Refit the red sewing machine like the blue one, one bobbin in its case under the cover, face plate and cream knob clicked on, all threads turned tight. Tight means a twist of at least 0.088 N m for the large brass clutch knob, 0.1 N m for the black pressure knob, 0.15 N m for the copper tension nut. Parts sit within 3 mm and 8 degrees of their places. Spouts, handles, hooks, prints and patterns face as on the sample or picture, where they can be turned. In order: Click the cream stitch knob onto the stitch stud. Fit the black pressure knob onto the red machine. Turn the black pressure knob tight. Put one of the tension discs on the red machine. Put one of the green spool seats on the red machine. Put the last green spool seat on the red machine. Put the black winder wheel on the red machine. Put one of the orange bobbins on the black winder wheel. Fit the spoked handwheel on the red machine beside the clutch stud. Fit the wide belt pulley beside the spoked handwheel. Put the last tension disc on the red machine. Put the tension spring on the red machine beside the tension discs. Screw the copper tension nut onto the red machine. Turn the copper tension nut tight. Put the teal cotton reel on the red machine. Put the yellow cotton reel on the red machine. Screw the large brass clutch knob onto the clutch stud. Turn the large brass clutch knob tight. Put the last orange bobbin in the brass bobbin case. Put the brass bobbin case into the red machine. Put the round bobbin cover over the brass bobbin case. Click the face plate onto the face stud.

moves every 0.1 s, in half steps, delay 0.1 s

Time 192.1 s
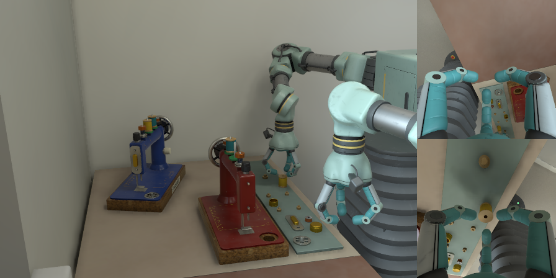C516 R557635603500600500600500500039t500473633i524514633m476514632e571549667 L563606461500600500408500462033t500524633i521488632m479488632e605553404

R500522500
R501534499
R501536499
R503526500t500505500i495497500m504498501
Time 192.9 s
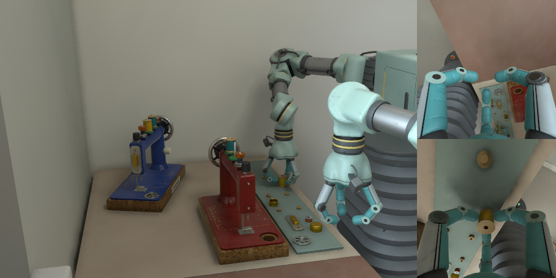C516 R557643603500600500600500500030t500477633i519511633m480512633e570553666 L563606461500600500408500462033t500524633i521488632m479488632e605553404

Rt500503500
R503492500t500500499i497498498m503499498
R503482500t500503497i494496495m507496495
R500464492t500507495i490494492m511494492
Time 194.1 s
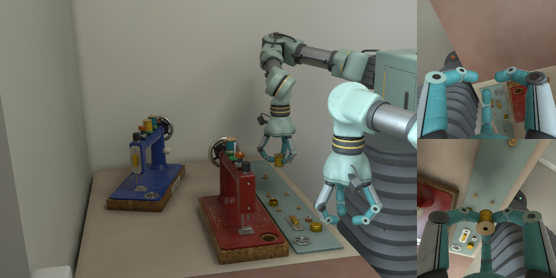C516 R550616583500600500600500504024t500479632i516509632m483510632e558536650 L562606460500600500408500462033t500524633i521488632m479488632e605553404

R435400405500494500500
R428404407
R421406408500496500500
R416410412499496501500
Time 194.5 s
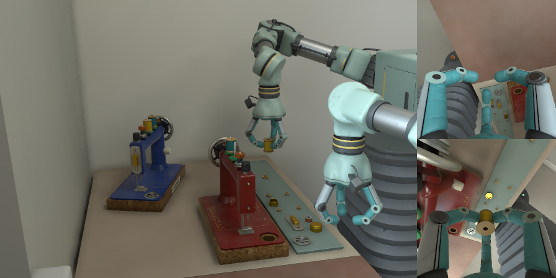C516 R539598566500600501600500507024t500479632i516509632m483510632e552525634 L563606460500600500408500462033t500524633i521488632m479488632e605553404

R413412414499494501500
R414422416
R419438420500496500500
R435470438
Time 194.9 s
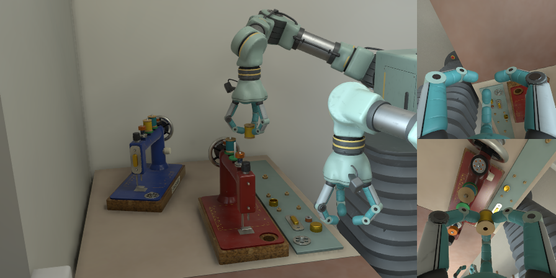C516 R523583551500600500599500510024t500479632i516509632m483510632e549517616 L563606460500600500408500462033t500524633i521488632m479488632e605553404

R460506463499498501500
R484526488
hold
hold
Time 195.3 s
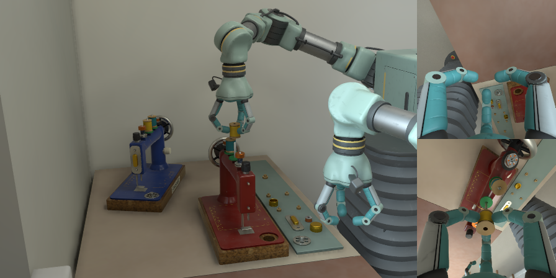C516 R514582542500600500599499512024t500479632i516509632m483510632e547518604 L563606460500600500408500462033t500524633i521488632m479488632e605553404

hold
hold
hold
R503502503
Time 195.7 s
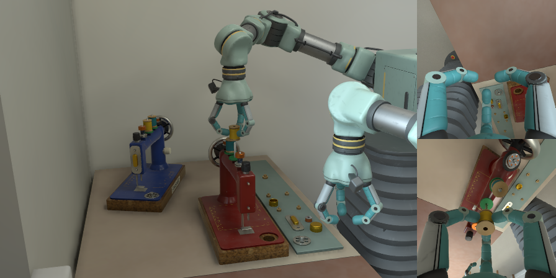C516 R514583542500600500599500512024t500479632i516509632m483510632e547518605 L563606460500600500408500462033t500524633i521488632m479488632e605553404

R503506506i491494494
R503510506
R503508506
R503508503
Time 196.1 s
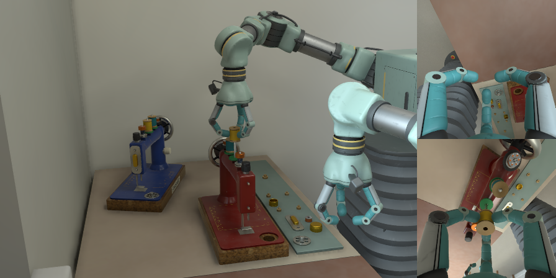C516 R514584542500600500599500512024t500479632i516509632m483510632e546519605 L563606460500600500408500461033t500524633i521488632m479488632e605553404

R503508503
R501508501
R501510501
R503510503
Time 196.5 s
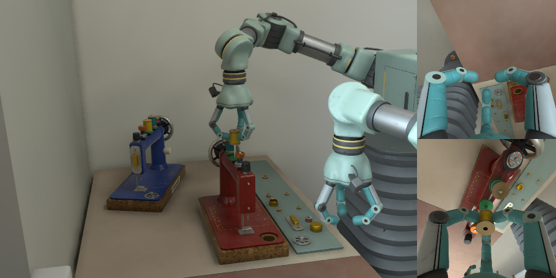C516 R514586542500600500599500512024t500479632i516509632m483510632e546520605 L563606460500600500408500462033t500524633i521488632m479488632e605553404

R503512503
R503510503
R503512503
R503510503
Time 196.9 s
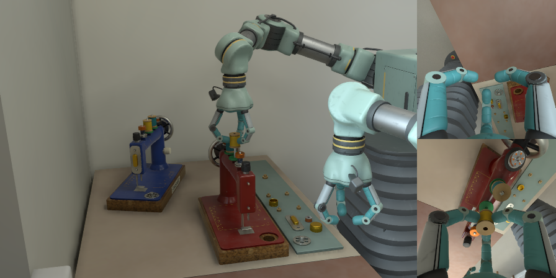C516 R514588542500600500599500512024t500479632i516509632m483510632e545521605 L563606460500600500408500462033t500524633i521488632m479488632e605553404

R503512503
R500510503
R503512503
R503512503
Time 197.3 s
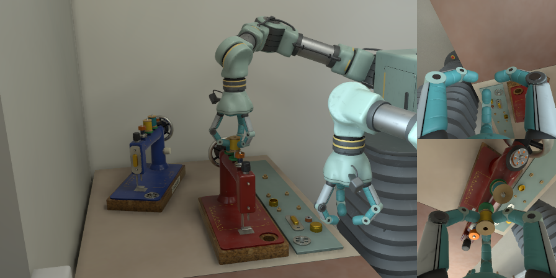C516 R514590542500600500599500512024t500479632i516509632m483510632e545523605 L563606460500600500408500462033t500524633i521488632m479488632e605553404

R503512503
R500510503
R500510503
R501510501
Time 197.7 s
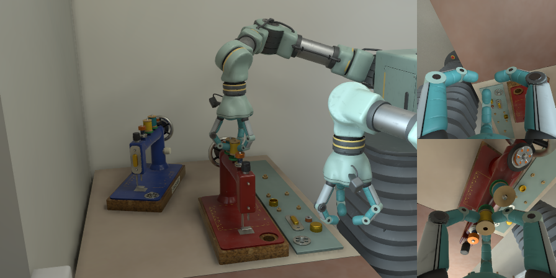C516 R514593542500600500599500512024t500479632i516509632m483510632e544524606 L563606460500600500408500462033t500524633i521488632m479488632e605553404

R503508503
R503506503
hold
hold
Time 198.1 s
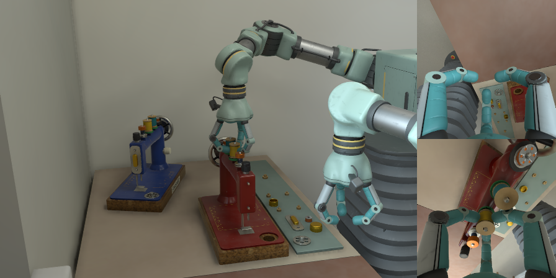C516 R514595542500600500599500512024t500479632i516509632m483510632e544525606 L563606460500600500408500462033t500524633i521488632m479488632e605553404

hold
Rt500504498i494495496m507496496
Rt500501499i498499499m502499499
Rt500499500i501500500m499500500
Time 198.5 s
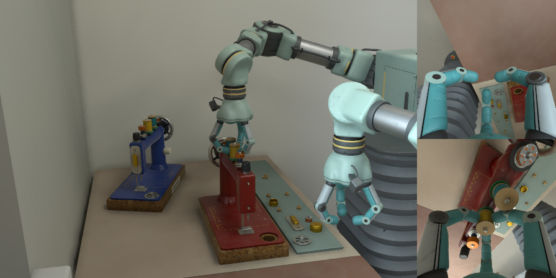C516 R514595542500600500599500512024t500479632i517509632m483509632e544526606 L563606460500600500408500462033t500524633i521488632m479488632e605553404

R503496503
R503482503t500499500i501501500m499501500
R506464500500498500500t500497500i502502500m498502500
R520440496500490500500t500493501i507504500m494504500
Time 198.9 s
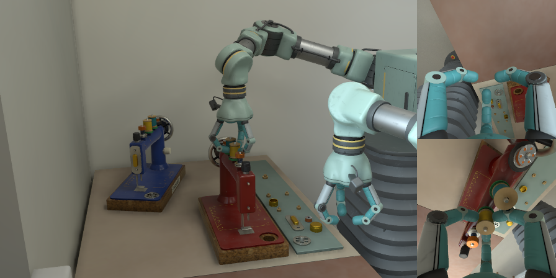C516 R514594542500600500599500512028t500477632i518510632m481510632e544525606 L563606460500600500408500462033t500524633i521488632m479488632e605553404

R542430490500478500500t500494500i507504500
R577460481500458500500t500497500i505503500
R604508473500442500500
R618554470500436500500
